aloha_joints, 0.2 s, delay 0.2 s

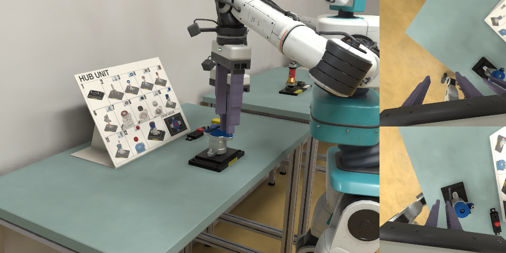R joints 108 -13 -103 77 -69 79 -140, 371 142 130, -1 -1 -100, 73 -69 0, 19. L joints 122 80 -96 119 108 -109 -108, 337 369 238, 0 0 -100, 50 -86 0, 80. Torso joints 382. Base. Camera 182 1353 531, 23 -92 -31, -97 -25 2
[2.128, 1.395, -1.681, 2.080, 1.879, -1.898, -1.883, 0.63, 1.878, -0.234, -1.791, 1.343, -1.201, 1.373, -2.451, 0.15, 0.382, 0.000, 0.000, 0.000]

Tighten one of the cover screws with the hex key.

[2.127, 1.398, -1.682, 2.080, 1.878, -1.896, -1.885, 0.63, 1.869, -0.070, -1.836, 1.375, -1.216, 1.361, -2.589, 0.15, 0.383, 0.000, 0.000, 0.000]
